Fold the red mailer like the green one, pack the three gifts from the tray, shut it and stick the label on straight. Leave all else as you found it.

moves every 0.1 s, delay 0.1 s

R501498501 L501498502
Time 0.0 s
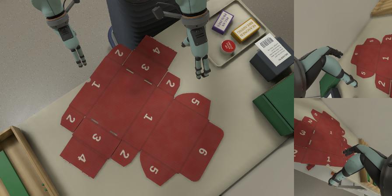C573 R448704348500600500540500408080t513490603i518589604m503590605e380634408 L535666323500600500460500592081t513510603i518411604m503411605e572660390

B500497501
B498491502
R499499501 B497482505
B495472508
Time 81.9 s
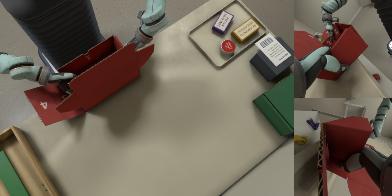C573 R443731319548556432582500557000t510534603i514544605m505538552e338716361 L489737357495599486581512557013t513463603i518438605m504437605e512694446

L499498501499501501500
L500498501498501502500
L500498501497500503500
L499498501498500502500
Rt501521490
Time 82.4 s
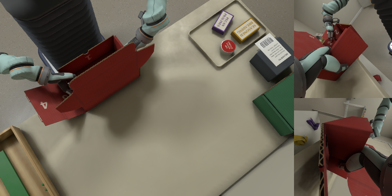C573 R443731319548556432582500557000t509534603i514544605m505538552e338716361 L489737357493599485581515556013t513463603i517438605m504437605e511694447

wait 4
L499497500
hold
hold
hold
L497498500498500503500t501487494i500506499m500502499
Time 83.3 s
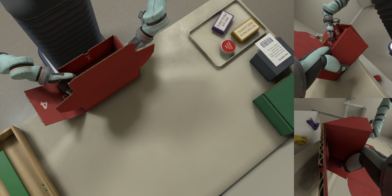C573 R443732319548556432582500557000t509534603i514544605m505538552e338716361 L489737357493599485581515556013t513463603i517439605m504438605e512694447

L496498499497501504500t500499500i500499500m500500501
L497500499496501504500t500501500m500499500
L497502499t500499499
L498505500
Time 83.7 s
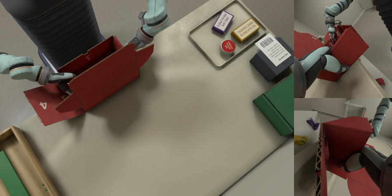C573 R443732319548556432582500557000t509534603i514544605m505538552e338716361 L488737356488598482581520555018t513467605i517438605m504438605e511695447

L499508500501500499500t500496499m500502500
L498510500503500496500t500495499m500503500
L498511500504500494500m500504500
L499512500504499494500t501494498i500501500m500504500
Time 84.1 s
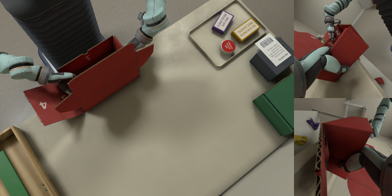C573 R443731319548556432582500557000t509534603i514544605m505538552e338716361 L488738356491598483581517556017t513468604i517438605m504439605e510695446

L498513500504499494500t501494498i500502500m500504500
L498514500505500493500t501494498i500503500m500505499
L498514499505500493500t501494498i500503500m500506499
Lt501494498i500504499m500507498
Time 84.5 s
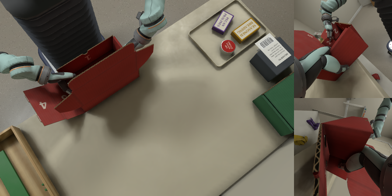C573 R443731320548556432582500557000t509534603i514544605m505538552e338716361 L488738356496599487582510557015t513466604i518438605m504438606e511693445

Li500505499m500508498
Lt500494498m500509498
Li500506500m500510498
Lt500497499i500503500m500505499
L498514500504499494500t501488495i500509498m500506498
L499514500t503479490i499515496m500509497
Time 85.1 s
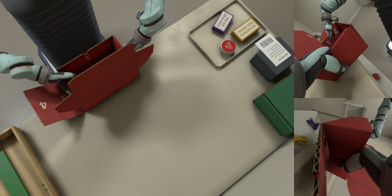C573 R443731319548556432582500557000t509534603i514544605m505538552e338716361 L488738356496599487582511557015t513466604i518438605m503439606e511693445

L500513501504499494500t503477487i499517495m500511496
L500511501t503478488
L501507501503500495500
L501504502502500497500
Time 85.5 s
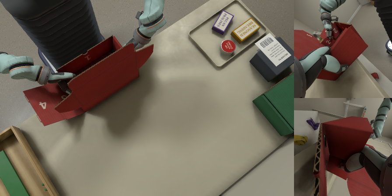C573 R443731319548556432582500557000t509534603i514544605m505538552e338716361 L488738357498599488582509557013t513463603i517438605m503438605e512693445

L501501502501500498500
L501498502500500499500
L501497501499499500500
L501497501499499500500t503479488m501507498
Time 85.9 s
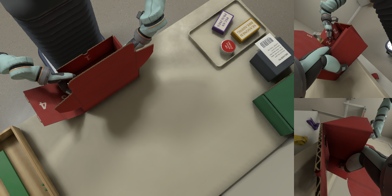C573 R443732319548556432582500557000t509534603i514544605m505538552e338716361 L488737357496599488582510556008t513462602i517442604m503442605e512693445

L500498501499500500500t503478488
L500498501499500501500t503477488i500511497
L499498501499500501500
Lm500506498
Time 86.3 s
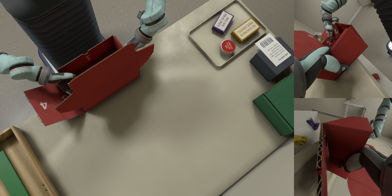C573 R443732319548556432582500557000t509534603i514544605m505538552e338716361 L489737357495599487581512557006t513462603i517444604m504444604e512693446

hold
hold
L500498501498501502500t503476487i500511497m500507498
L500498501497501503500
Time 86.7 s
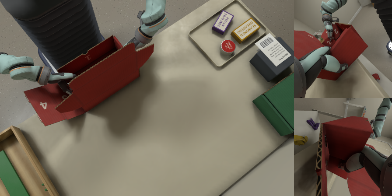C573 R443732319548556432582500557000t509534603i514544605m505538552e338716361 L489737357495599487581511557005t513462603i517445604m504445604e512693446

L500498501497500503500
hold
hold
hold
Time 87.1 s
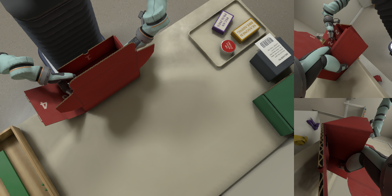C573 R443732319548556432582500557000t509534603i514543605m505538552e338716361 L489737357493599485581515557004t513462603i517446605m504446604e512694447

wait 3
L495500500501500498500t502481491i500506498m500504499
L492503499503500495500t502485493i500504499m500503499
L493505499503500496500t501487494i500502499m500502499
L496507500502500497500t501490495i500501499m500502499
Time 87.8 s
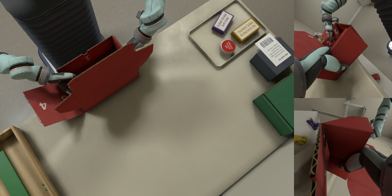C573 R443731319548556432582500557000t509534603i514544605m505538552e338716361 L488737357497599487582510557005t513462603i517445605m504445605e512693446

L498507500t501491496m500501499
L498507500t501493497i500502499
Li500502500
Lt501494498m500501500
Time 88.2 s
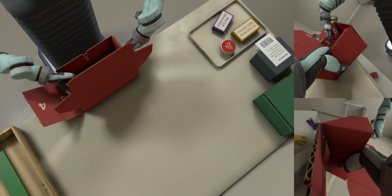C573 R443732319548556432582500557000t509534603i514544605m505538552e338716361 L487738357498599488582508557006t513463603i517445604m504444604e512693445

Li500501500
L498509501499500501500t501494498
L499512501498500503500t501494498
L499513501498500502500
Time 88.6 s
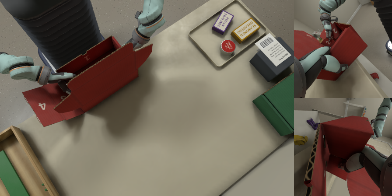C573 R443732319548556432582500557000t509534603i514544605m505538552e338716361 L487738357497599487581510557006t513463603i517445604m504445604e512693445

L499514501t501494498
L499515501501501498500
L499516501502501497500
L499517501502500497500
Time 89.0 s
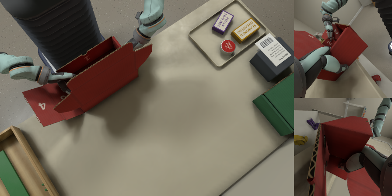C573 R443732319548556432582500557000t509534603i514544605m505538552e338716361 L487738357495599486581512557007t513465604i517445604m504445604e511694446

L499517501502500497500
L499518501502500496500
L499518501502500496500
L499518501503500496500
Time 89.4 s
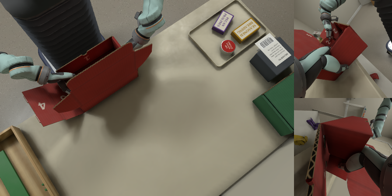C573 R443732320548556432582500557000t509534603i514544605m505538552e338716361 L487738357498599488581509558007t513464604i517445604m504445604e511693445

L499517500
L500511501501500498500
L500506501500500499500
Rt500521490 L500505500499500499500
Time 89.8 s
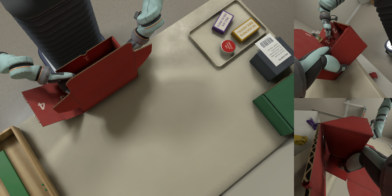C573 R443732319548556432582500557000t509534603i514544605m505538552e338716361 L487738357498599489581508558007t512463603i517445604m504444605e512693444

hold
hold
R500498500506499505500t499516493i503482491 L499504501t501492497i500503500
R501496499511498509500t500506498i501494498 L500503501t502483493i500508498m500505499
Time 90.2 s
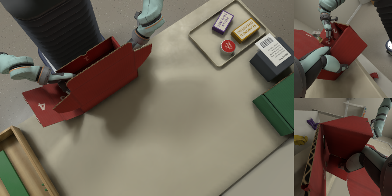C573 R443732319548556432582500557000t509534603i514544605m505538552e338716361 L487738357498599488581508558007t513464604i517444604m504444605e512693445

R501495499508499506500t500499500i500501500 L500503501t503476487i500513495m500507497
R500494500t500499500 Lm500508497
R499492501t500498500i500501500 Lt503476487i499514495m500508497
R499488502t499498500i499501500
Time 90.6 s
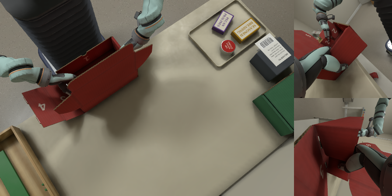C573 R443731319544567439581500558000t510532604i514546606m505538552e340713355 L487738357498599488581508558004t513462603i518446604m504445604e512693445

R497480505t500494500i499506499m500500501e500498497
R493474508501500501500t501489500i499510499m500500502e498497495
R491473508502500502500t502491501m500499506e497494491
R490475506504500503500t502495500m500497505e497490486
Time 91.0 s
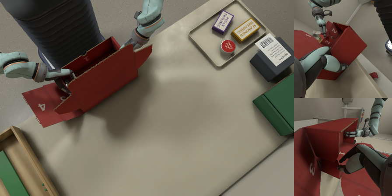C573 R442723321543567440581500558005t510527604i513550605m505538553e339712353 L487738357498599488581508558004t513462603i517446604m504445605e512693445

R487477501508500506500t502499500m500499506e496484478
R483480497512500509500m500501503e496477472
R482482495514500510500m500501503e495473471
R482483494515500511500e495470472
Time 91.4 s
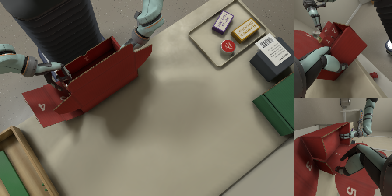C573 R436713322537577448581500558012t512522604i513556605m506536560e337705345 L487738357498599488581508558004t513462603i517446604m504445605e512693445

R482483494515499511500e496469473
R484484495514499510500m500500501
R490490497509500507500
hold
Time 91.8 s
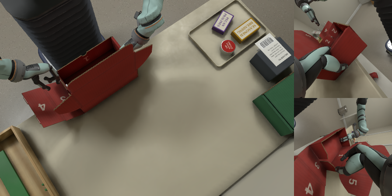C573 R428707320524591467581500559012t512522604i513557605m506537561e334692333 L487738357498599488581508558004t513462603i517446604m504445605e512693445

hold
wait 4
R500500501
Lt502477488
hold
